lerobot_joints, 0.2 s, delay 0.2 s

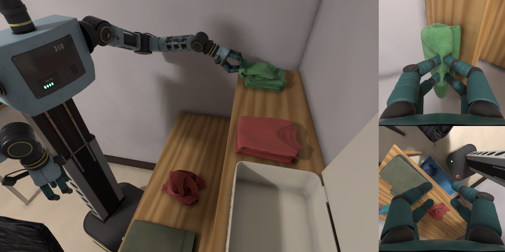R joints 63 80 -80 144 -104 84 91, 286 -233 359, -5 3 -100, -89 44 5, 33, tips 18 -24 131, 19 25 131, -19 24 131, -19 -24 131. L joints -8 58 18 96 44 -40 17, 566 574 448, 85 23 -47, -45 -13 -88, 0, tips 20 9 130, 19 -6 131, -19 -8 131, -19 10 131. Torso joints 943. Base. Camera 828 -333 921, -39 63 -67, 87 49 -5
{"right_j1.pos": 62.9, "right_j2.pos": 79.6, "right_j3.pos": -80.3, "right_j4.pos": 143.8, "right_j5.pos": -103.6, "right_j6.pos": 83.5, "right_j7.pos": 90.8, "right_grip.pos": 29, "right_thumb_x.pos": 18.4, "right_thumb_y.pos": -24.4, "right_thumb_z.pos": 130.9, "right_index_x.pos": 18.6, "right_index_y.pos": 24.6, "right_index_z.pos": 131.0, "right_middle_x.pos": -18.6, "right_middle_y.pos": 24.5, "right_middle_z.pos": 131.1, "right_ring_x.pos": -18.6, "right_ring_y.pos": -23.9, "right_ring_z.pos": 130.8, "left_j1.pos": -8.2, "left_j2.pos": 58.3, "left_j3.pos": 18.2, "left_j4.pos": 95.7, "left_j5.pos": 44.4, "left_j6.pos": -39.7, "left_j7.pos": 16.6, "left_grip.pos": 0, "left_thumb_x.pos": 19.7, "left_thumb_y.pos": 9.5, "left_thumb_z.pos": 129.5, "left_index_x.pos": 18.6, "left_index_y.pos": -6.4, "left_index_z.pos": 131.0, "left_middle_x.pos": -18.6, "left_middle_y.pos": -7.6, "left_middle_z.pos": 131.0, "left_ring_x.pos": -18.6, "left_ring_y.pos": 10.1, "left_ring_z.pos": 130.7, "t1.pos": 942.8, "forward.pos": 0.0, "left.pos": 0.0, "turn_left.pos": 0.0}

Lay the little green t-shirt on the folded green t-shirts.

{"right_j1.pos": 62.9, "right_j2.pos": 79.6, "right_j3.pos": -80.3, "right_j4.pos": 143.8, "right_j5.pos": -103.6, "right_j6.pos": 83.5, "right_j7.pos": 90.8, "right_grip.pos": 29, "right_thumb_x.pos": 18.4, "right_thumb_y.pos": -24.4, "right_thumb_z.pos": 131.0, "right_index_x.pos": 18.6, "right_index_y.pos": 24.6, "right_index_z.pos": 131.1, "right_middle_x.pos": -18.6, "right_middle_y.pos": 24.9, "right_middle_z.pos": 131.0, "right_ring_x.pos": -18.6, "right_ring_y.pos": -23.8, "right_ring_z.pos": 130.8, "left_j1.pos": -3.6, "left_j2.pos": 59.8, "left_j3.pos": 14.6, "left_j4.pos": 93.0, "left_j5.pos": 45.3, "left_j6.pos": -39.9, "left_j7.pos": 16.3, "left_grip.pos": 0, "left_thumb_x.pos": 18.6, "left_thumb_y.pos": -14.1, "left_thumb_z.pos": 116.3, "left_index_x.pos": 18.6, "left_index_y.pos": 30.3, "left_index_z.pos": 102.5, "left_middle_x.pos": -18.6, "left_middle_y.pos": 29.5, "left_middle_z.pos": 102.7, "left_ring_x.pos": -18.6, "left_ring_y.pos": -27.1, "left_ring_z.pos": 103.8, "t1.pos": 942.8, "forward.pos": 0.0, "left.pos": -0.2, "turn_left.pos": 0.0}
